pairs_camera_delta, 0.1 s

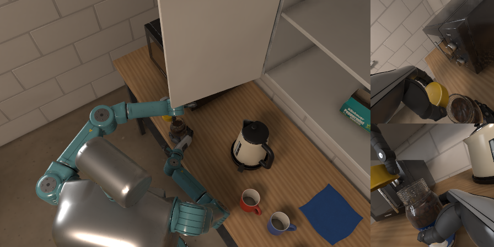R -34 36 1614, -36 -55 75, 92 -35 18, 64, tips 15 7 125, 20 85 125, 4 87 125. L -74 -46 1506, 4 52 86, 53 72 -45, 59, tips 15 -9 124, 21 -82 125, 4 -83 125. Camera 2346, -3 -52 -86

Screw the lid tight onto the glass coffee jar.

R: position x=+0 y=+1 z=+0 rotation rx=-0.1 ry=+0.0 rz=+0.1 grip=-15 thumb thumb_x=+3 thumb_y=+34 thumb_z=-5 index index_x=+0 index_y=-21 index_z=-3 middle middle_x=+0 middle_y=-12 middle_z=-2 | L: position x=+6 y=+3 z=+0 grip=-14 thumb thumb_x=+0 thumb_y=-14 thumb_z=-1 index index_x=+0 index_y=+8 index_z=-1 middle middle_x=+0 middle_y=+5 middle_z=-1
